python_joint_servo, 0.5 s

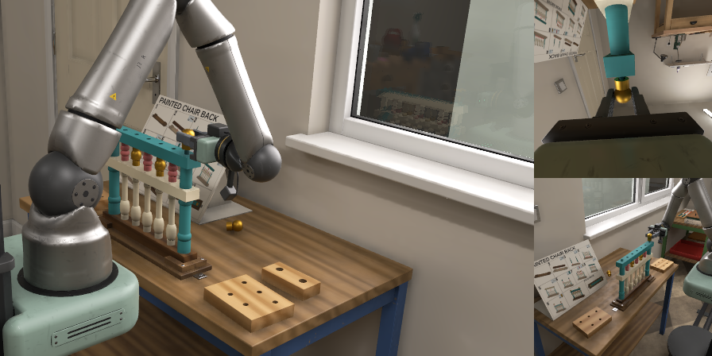R joints -5 27 -23 133 79 105 19, 391 125 311, 0 100 0, -100 0 0, 30. Torso joints 491. Base. Camera -441 -921 657, 68 66 -31, 71 -70 7
arm.servo_j([-0.085, 0.467, -0.400, 2.323, 1.377, 1.833, 0.329])
arm.gripper.move(0.030)
torso.move(0.491)
base.move(0.000, 0.000, 0.000)

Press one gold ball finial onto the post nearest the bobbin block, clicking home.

arm.servo_j([-0.023, 0.492, -0.329, 2.323, 1.367, 1.802, 0.301])
arm.gripper.move(0.020)
